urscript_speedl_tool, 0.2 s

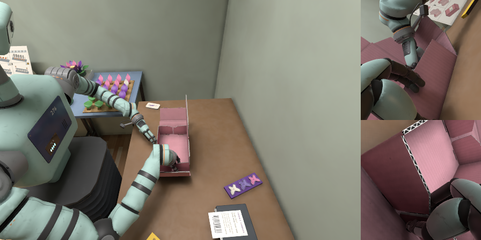R -23 704 429, 34 92 -22, 9 20 98, 0, tips 14 33 104, 18 43 104, 3 44 105. L -160 681 577, 43 85 -29, -53 50 68, 54, tips 12 -6 104, 17 -72 105, 3 -73 106. Base. Camera 725, -1 68 73, 100 1 0

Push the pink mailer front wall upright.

speedl(in_tool([0.003, -0.003, -0.006, -0.40, -0.93, 0.13]), a=5) # right
rq_move(255) # right
set_thumb([0.000, 0.000, 0.000]) # right
set_index([0.000, 0.000, 0.000]) # right
set_middle([0.000, 0.000, 0.000]) # right
speedl(in_tool([0.003, 0.002, -0.001, 0.01, 0.02, 0.04]), a=5) # left
rq_move(85) # left
set_thumb([0.000, 0.000, 0.000]) # left
set_index([0.000, 0.000, 0.000]) # left
set_middle([-0.004, 0.002, -0.005]) # left
set_base([0.000, 0.000, 0.00])
